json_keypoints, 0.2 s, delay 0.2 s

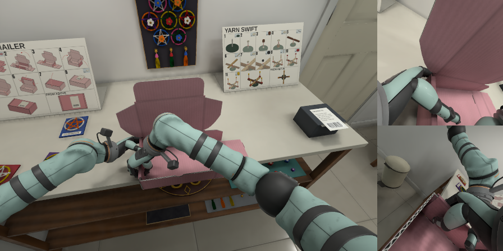R 455 145 810, -1 0 -100, -17 99 0, 3, tips 13 33 103, 17 48 103, 4 49 104. L 541 129 838, 3 -96 -29, -87 -17 47, 81, tips 12 10 103, 18 -89 104, 4 -90 105. Base. Head 0 35. Camera 178 2 1317, 69 0 -72, 0 -100 0
{"right": {"points": [456.5, 144.3, 930.3, 457.3, 133.2, 810.3, 453.3, 156.1, 810.4], "thumb": [12.7, 32.7, 102.9], "index": [16.9, 48.5, 103.4], "middle": [3.8, 48.8, 103.8]}, "left": {"points": [537.6, 243.6, 873.8, 497.7, 120.3, 862.1, 584.8, 137.7, 814.8], "thumb": [12.5, 10.2, 102.9], "index": [18.1, -88.9, 103.9], "middle": [3.9, -90.0, 104.9]}, "base": [0.0, 0.0, 0.000], "head": [-0.002, 0.616]}

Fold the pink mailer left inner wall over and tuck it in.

{"right": {"points": [456.6, 144.2, 928.6, 457.1, 134.8, 808.6, 453.7, 154.5, 808.7], "thumb": [15.7, 45.7, 97.9], "index": [16.9, 39.5, 99.4], "middle": [3.7, 42.8, 100.8]}, "left": {"points": [531.1, 267.9, 880.1, 493.2, 144.4, 865.2, 582.1, 162.9, 822.8], "thumb": [12.5, 10.3, 102.9], "index": [18.2, -89.5, 103.5], "middle": [3.9, -89.8, 104.9]}, "base": [0.0, 0.2, 0.000]}
